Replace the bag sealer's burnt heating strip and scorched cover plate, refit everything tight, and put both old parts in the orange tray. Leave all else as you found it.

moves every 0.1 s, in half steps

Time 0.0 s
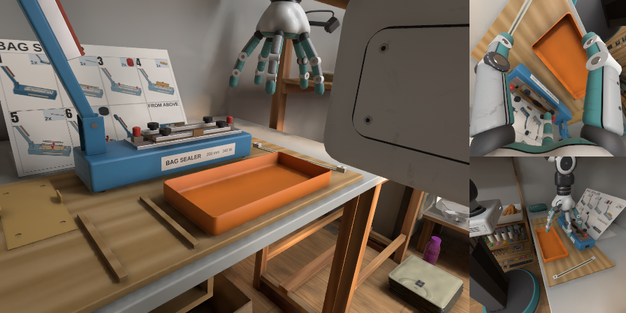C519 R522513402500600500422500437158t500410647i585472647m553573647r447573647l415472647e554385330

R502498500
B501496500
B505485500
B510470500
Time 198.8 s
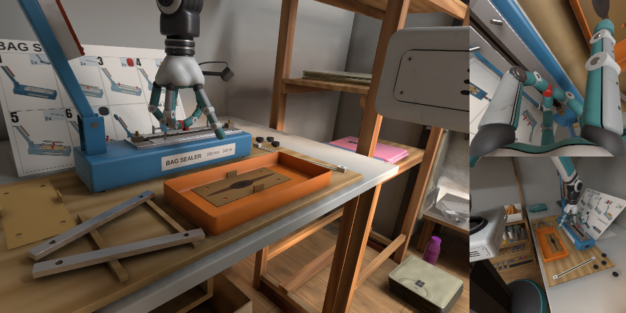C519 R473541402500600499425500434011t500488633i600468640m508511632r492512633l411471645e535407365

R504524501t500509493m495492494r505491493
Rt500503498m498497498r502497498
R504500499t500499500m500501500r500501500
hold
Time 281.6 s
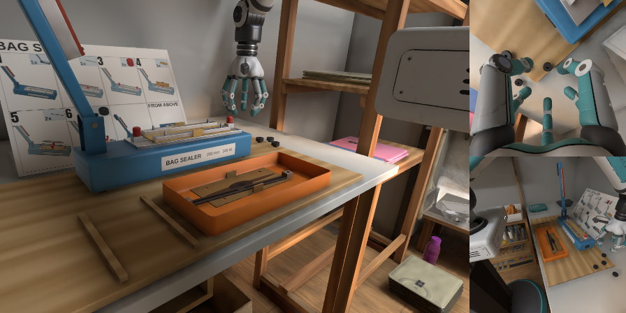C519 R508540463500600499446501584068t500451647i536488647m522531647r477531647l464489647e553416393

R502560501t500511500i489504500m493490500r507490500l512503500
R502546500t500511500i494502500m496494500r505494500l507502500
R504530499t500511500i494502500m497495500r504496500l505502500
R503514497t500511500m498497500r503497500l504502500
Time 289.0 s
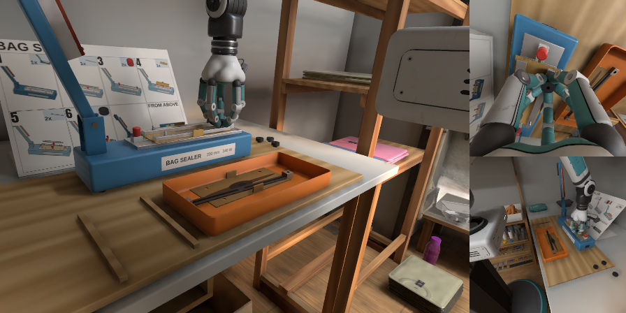C519 R494538419500600500502500400019t500483646i516494646m511514646r491515646l483495646e546402372

R502500500500610500500i485503492r508488492
R501500498502610500500
R501500498502610500500
R502500500500610500500i485504492m489492494r507488493l513504493
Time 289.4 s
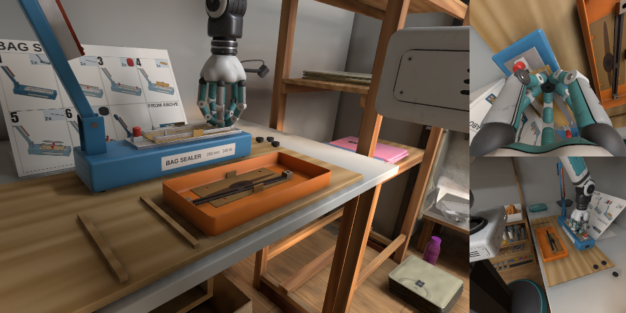C519 R494538419500600500430501429018t500483646i516494646m511514646r491514645l483495646e546402372

R502500500500610500500
R502500500500610500500
R502500500500610502500
R502500500500610502500
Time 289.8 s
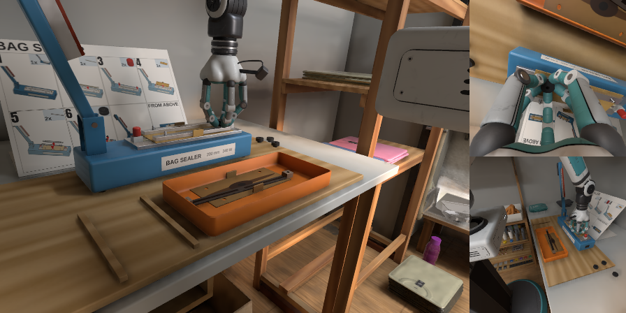C519 R494538419500600500400500500018t500483646i516494646m511514646r490514646l483495646e546402372

R502500500500610500500
R502500500500610500500
R502500500500610500500
R502500500500610500500
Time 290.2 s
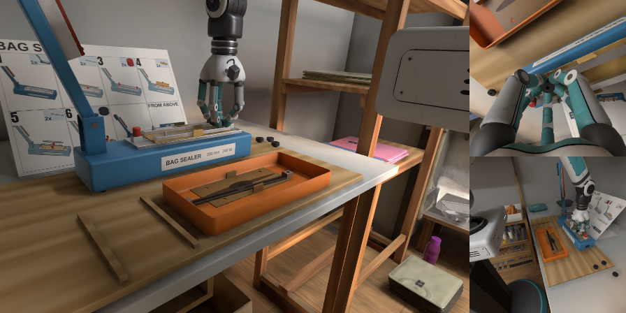C519 R494538419500600500430500572018t500483646i516494646m511514646r490514646l483495646e546402372

R502500500500610500500
R502500500500610500500
R502500500500610502500
R502500500500610502500
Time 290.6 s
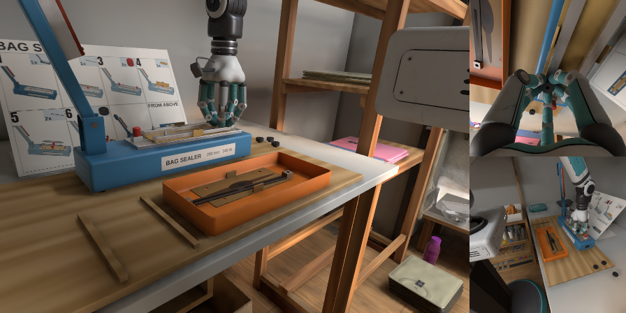C519 R494538419500600500502500600019t500483646i516494646m510514646r490514646l483495646e546402372

R502500500500608500500
R502500500500608500500
R502500500500610500500
R502500500500610500500
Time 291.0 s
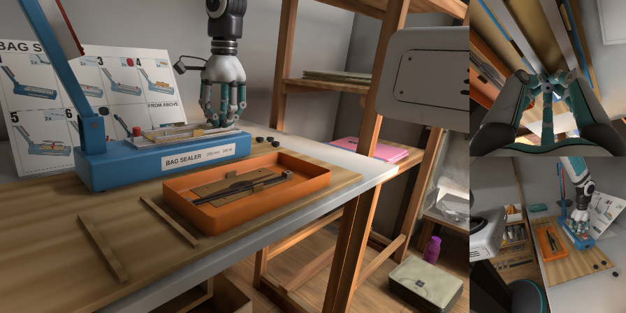C519 R494538419500600500573500568019t500483646i516495646m510514646r490514646l483495646e546402372

R502500500500608500500
R504500499500608500500
R504500499500608500500t500509496i487504493m491492494r507489493l512503494
R504500499500608500500t500504498i494502497m496497497r503495497l506501497
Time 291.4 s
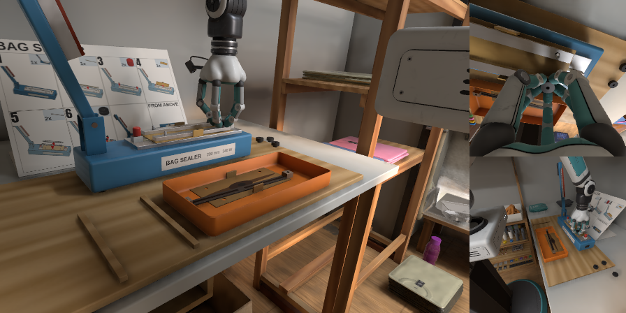C519 R494538419500600500600500496019t500483646i516495646m510514646r490514646l483494646e546402372

R502500500500608500500t500499500i499500500m500501500r500500501l500501500
R502500500500582500500i500499500r500501500l499500500
R504500499502538500500t500499500i500499500m500501500r500501500l499500500
R504500499502482500500t500499500i501500500m500501500r499500500l499499500
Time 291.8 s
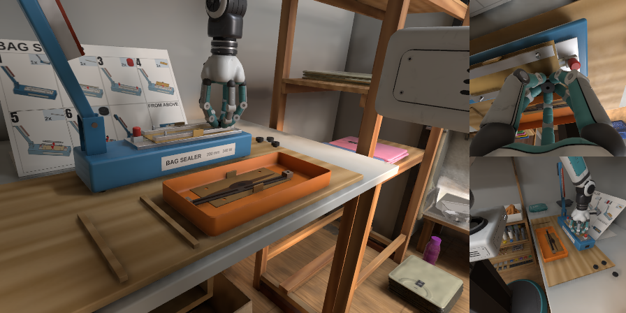C519 R494538419500600500589500453022t500481646i518494646m512516647r489516646l481494647e546402372

R502500500500430500500t500498500i502500500m501502500r498501500l498499500
R502500500498402500500t500494500i506498500m503505500r496505500l494498500
R504498499499394502500t500494500i507497499r495507499
R504498499500392502500t500495500i505498500r497505500
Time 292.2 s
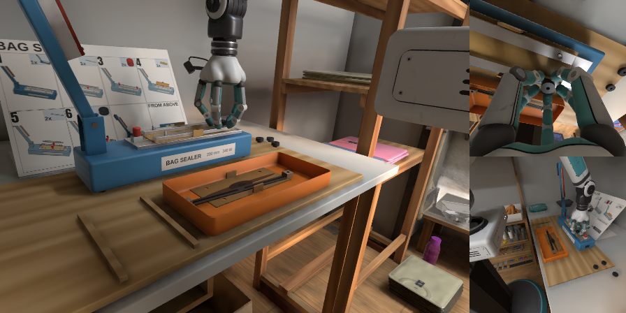C519 R494538419500600500598500522033t500476646i523493646m514520646r485520646l477493647e546402372

R504496499500392500500r499502500
R502498500500392500500m501501500
R502498500500392500500t500499500
R504498499500392500500
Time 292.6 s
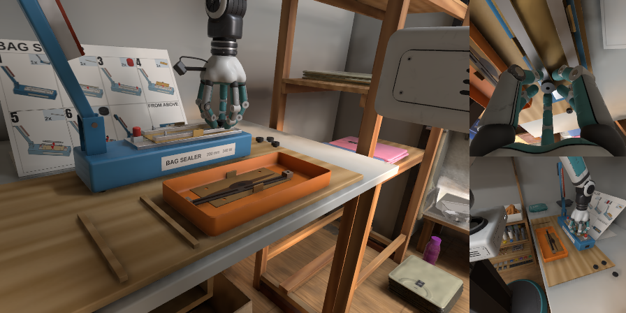C519 R494538419500600500552500585036t500474646i525492646m515521646r485521646l475492647e546402372

R504498499500392500500
R502498501498394500500
R502498501498394500500
R502498500500392500500
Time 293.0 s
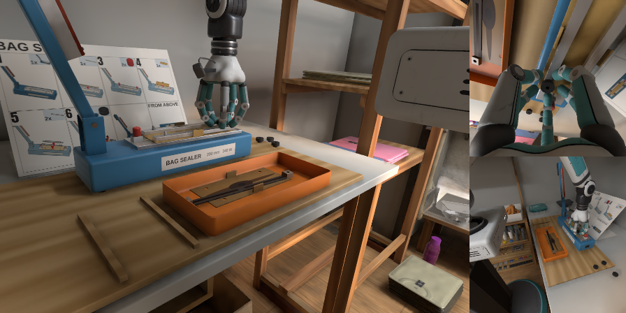C519 R494538419500600500476500597036t500474646i525492646m515521646r485521646l475492647e546402372

R502498500500392502500
R502496500500392500500
R504498499500392500500
R504498499500392500500
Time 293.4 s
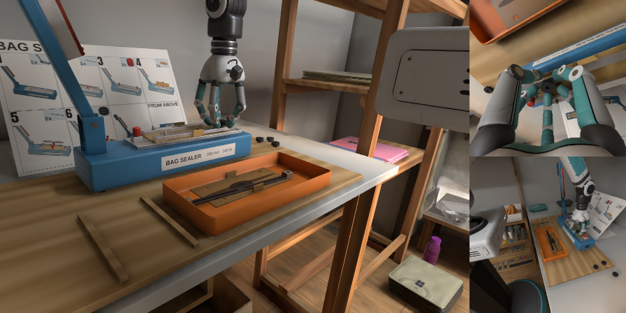C519 R494538419500600500414500551036t500474646i525492646m515521646r485521646l475492647e546402372

R504498499500394500500
R502498500500394500500
R502498500500392500500
R502498500500392500500
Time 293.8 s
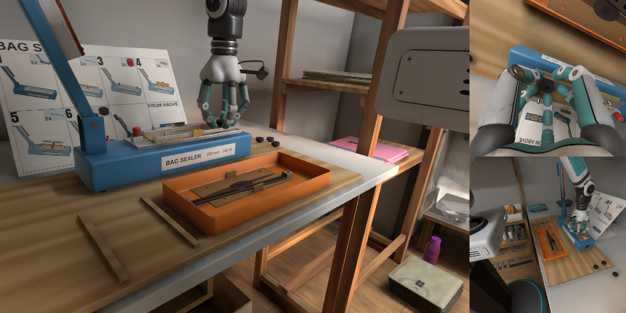C519 R494538419500600500403500475036t500474646i525492646m515521646r485521646l475492647e546401372

R504498499500392500500
R504498499500392500500
R504498501500392500500
R502498500500392500500
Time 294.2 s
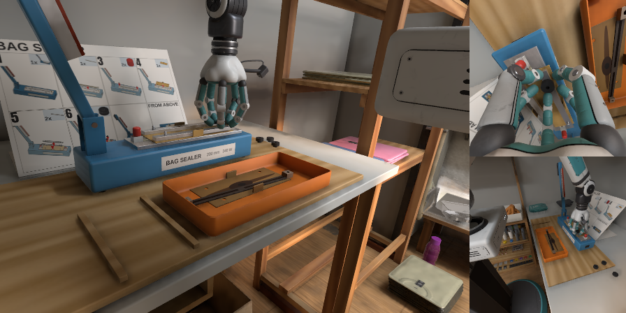C519 R494538419500600500451500413036t500474646i525492646m515521646r485521646l475492647e547401372

R502498500500392500500
R502496500500394500500
R504496499500394500500t500502500i498501500m499498500r501499500l503501500
R504498499500392500500t500506500i494502500m497495500r503496500l505501500
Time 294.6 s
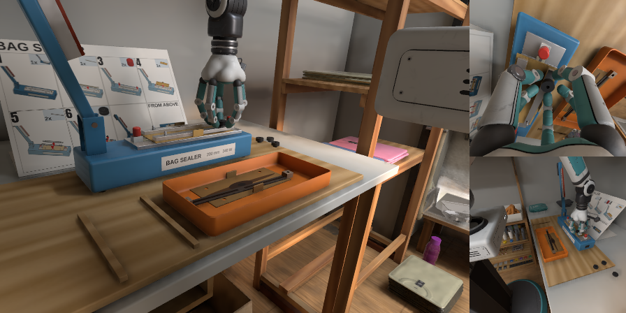C519 R494538419500600500527500404035t500475646i524492646m515521647r485521646l476492647e547401372

R504498499500404500500t500509500i491503500m495492500r505493500
R502498501498446500500t500505500i495501500m497496500r502497500l505502500
R502498501498482500500t500505500i495502500m497496500r503496500l505502500
Rt500501499i498500499m499499499r500499499l501501499
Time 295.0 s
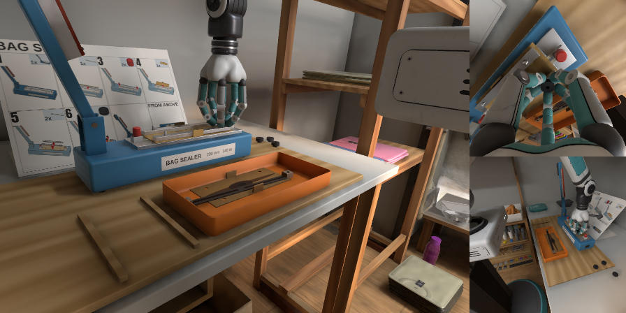C519 R494538419500600500558500419022t500482647i518494647m511515647r488516647l482494647e547402372

Rt500504498i494502497m496495497r503495497l505501497
R503498497500514502500t500506496i490503494m494492494r506492494l509503494
R504498499502554501500t500507496i489503494m494492495r507492495
R502498500500590500500r506493496
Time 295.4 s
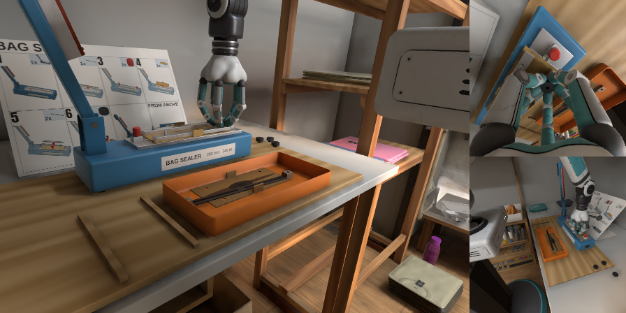C519 R494538419500600500536501407019t500483646i516494646m510514646r489515645l482495645e547401372

R502496500500606500500t500507496i489505494m493492495r506491495l510502495
R502496500500608500500t500509496i487506493m492490494r507490494l512502494
R502496500500608500500i487506492m491490493r508489493
R502496500500608500500
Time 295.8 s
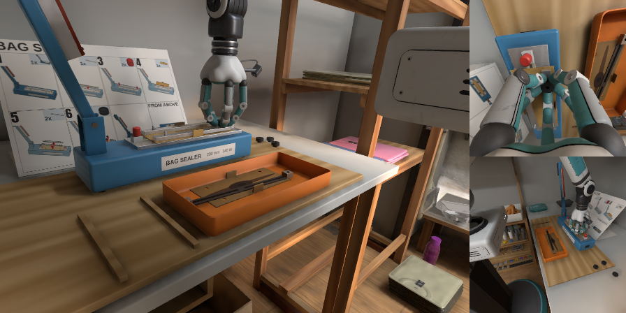C519 R494538419500600500458500409019t500483646i516494646m510513646r489515645l483495645e547401372

R502496500500608500500t500509495
R502496500500608500500
R502496500500608500500
R502496500500608500500
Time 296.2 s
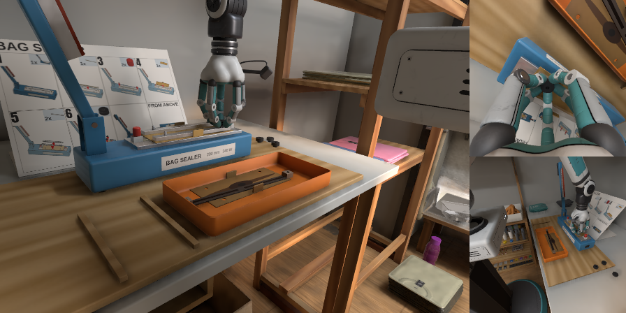C519 R494538419500600500406500466019t500483646i516494646m510513646r489515645l483495645e546401372

R502496500500608500500
R502496500500608500500
R502496500500608500500
R504496501500608500500
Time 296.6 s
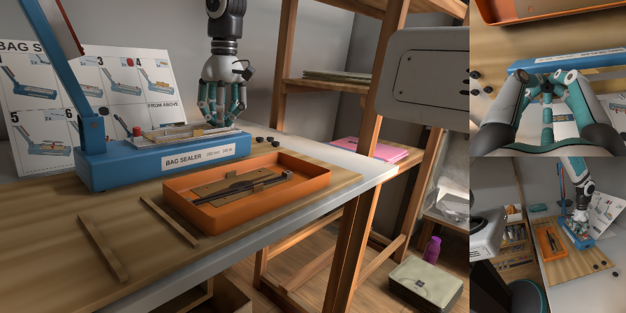C519 R494538419500600500410500544019t500483646i516494646m510513646r489515645l483495645e546402372

R504496501500608500500
R504496499500608500500
R504496499500608500500
R504496499500608500500
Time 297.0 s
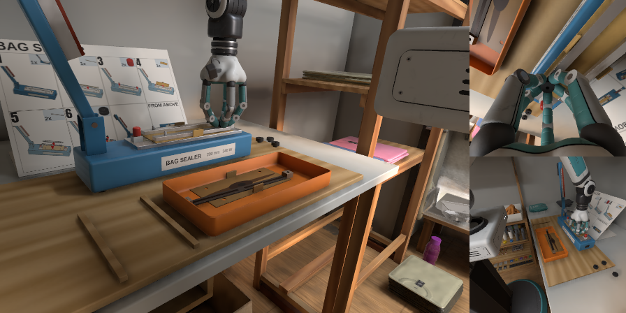C519 R494538419500600500468501595019t500483646i516494646m510514646r489515645l483495645e546402372

R504496499500608500500
R504496499502608500500i487507492l512501494
R504496499500608500500
R504496499500608500500
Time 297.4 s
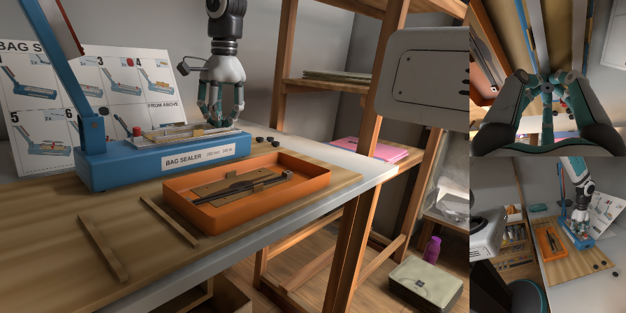C519 R494538419500600500546500589019t500483646i517495646m510514646r489515645l483495645e546402372

R504496499500610500500t500506497i490504495m494492495r506492495l508501496
R504496499500608500500t500502499i497501499m498498499r502498499l502500499
R504496499500600500500t500499500i500499500m500501500r500501500l499500500
R504498499500564500500i501500500m500501500
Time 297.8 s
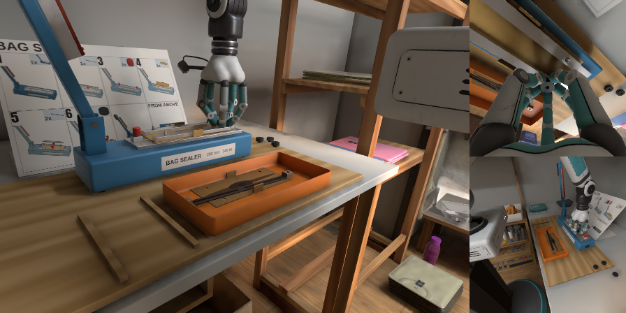C519 R494538419500600500594500535021t500481646i518493647m511514646r489516646l482494646e547401372

R504498499500516500500m500501500r499501500l499500500
R504498499500460500500t500499499i501501499
R502498500500416500500t500497500i503500499m502503500r498502500l497499500
R502498500500396500500t500494500i506499499m504505500r497504500l495498500
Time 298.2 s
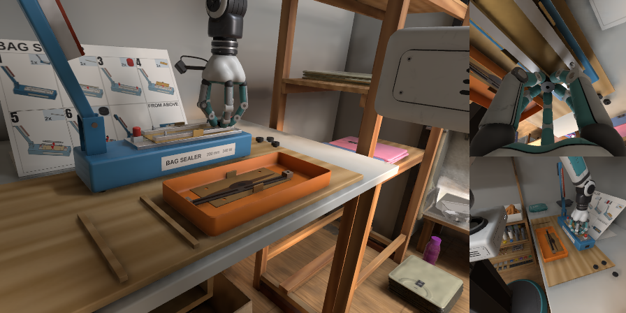C519 R494538419500600500575500566025t500479646i520494646m512516646r488517646l480494646e546402372

R502498500500392500500t500493500i506498500m504505500
R502498500500392500500t500496501r498503501l496498501
R502498500500392500500i502499501
R504498499498392500500
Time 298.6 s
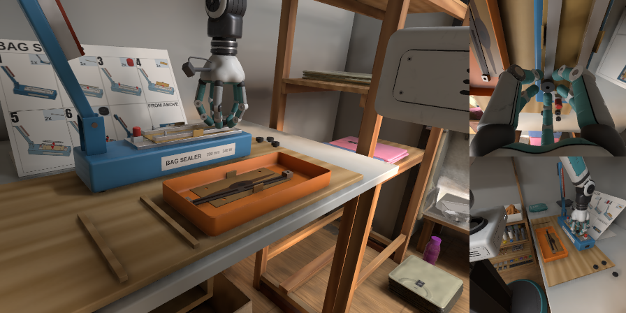C519 R494538419501600500505500600035t500474647i525492646m515520646r485520646l476492646e546402372

R504498499498392500500
R502498501500392502500
R502498500500392502500
R504498499500392500500
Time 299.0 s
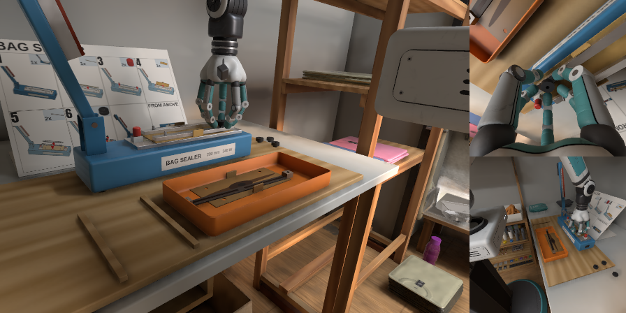C519 R494538419500600500432500573035t500474647i525492647m515521646r485520647l476492647e547401372

R504498499500392500500
R502498500500392500500
R502498500500392500500
R502498500500392500500
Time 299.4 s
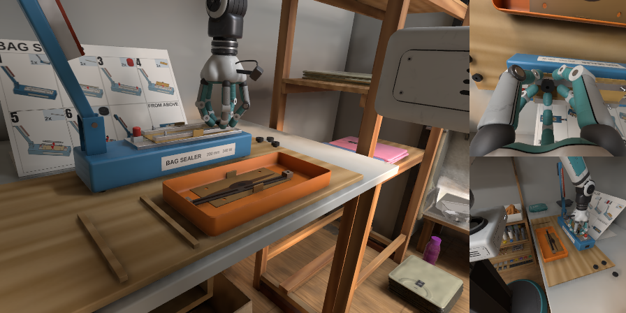C519 R494538419500600500400500502035t500474647i525492647m515521646r485520647l476492647e546401372

R504498499500392500500
R504498499500392500500
R502498500500392500500
R502498500500392500500
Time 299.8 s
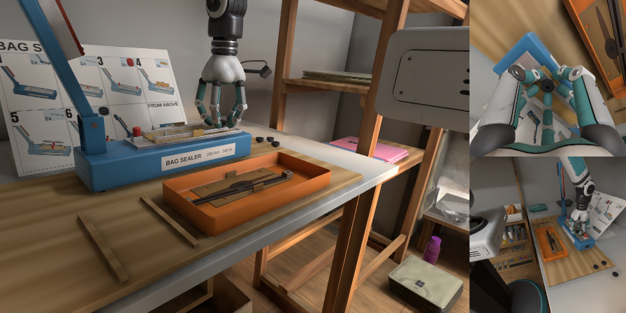C519 R494538419500600500428500430035t500474647i525492647m515521646r485520647l476492647e546401372

R502498500500392500500
R504498499500392500500
R504498499500392500500
R502498501500394502500t500502500i499500500m499499500r501499500l501500500
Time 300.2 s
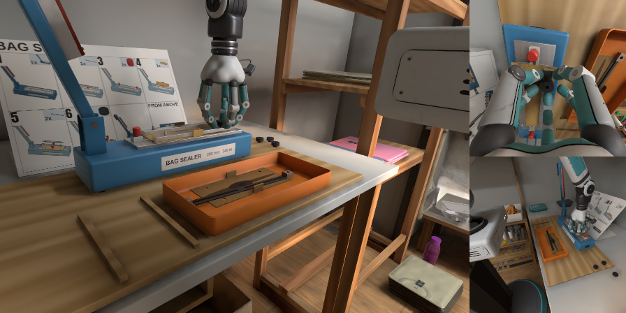C519 R494538419500600500500500400035t500474647i525492647m515521646r485520647l476492647e546401372

R502498501500394502500t500506500i495501500m497497500r503496500l505502500
R504498499500394500500i492503500
R504498499500428500500t500506500i495502500m497496500r503496500l505502500
Rt500505500i495502500m497496500r503496500l505502500
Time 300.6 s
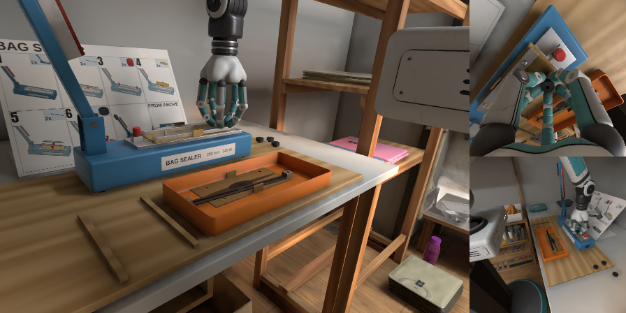C519 R494538419500600500557500418025t500480647i519494647m512517647r488517647l480494647e547401372

R502498500500530500500i496501500m497496500r503496500l505501500
R502498500500578500500t500502499i498501499m499499499r501498499l502500499
R504498499500602500500t500506496i493502496m497495496r504493495l506502496
R504498499500608500500t500510494i488505492m493491493r506489492l511503493
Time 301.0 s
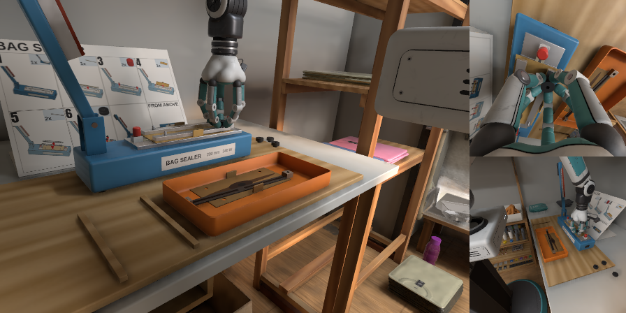C519 R494538419500600500505500400021t500482647i517494646m511515645r490516646l483495646e546401372

R504498499500608500500t500511494i487505492m492490493r508487492l513504492
R502496500500608500500t500511494r507487492l513503493
R502496500500608500500
R502496500500608500500
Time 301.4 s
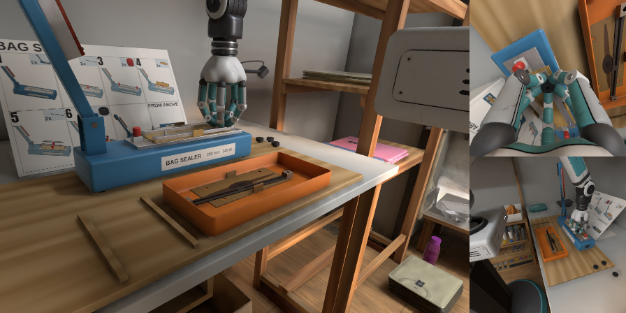C519 R494538419500600500432500427019t500483646i516494646m510514645r490515646l483495646e546402372

R502496500500608500500
R502496500500608500500i488506493m494490494
R502496500500608500500r506486492
R502496500500608500500
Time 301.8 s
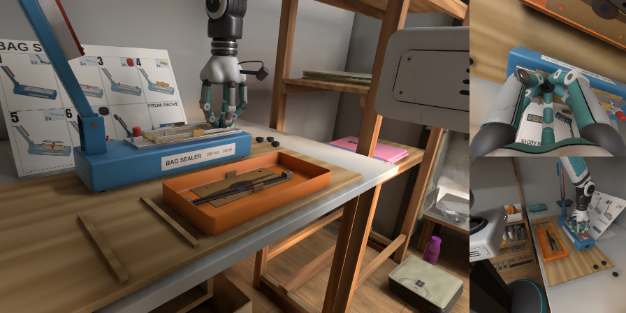C519 R494538419501600500400501497019t500483646i516494646m510514645r490515646l483495646e546402372

R502496500500608500500
R504496499500608500500
R504496499502608500500
R504496499502608500500
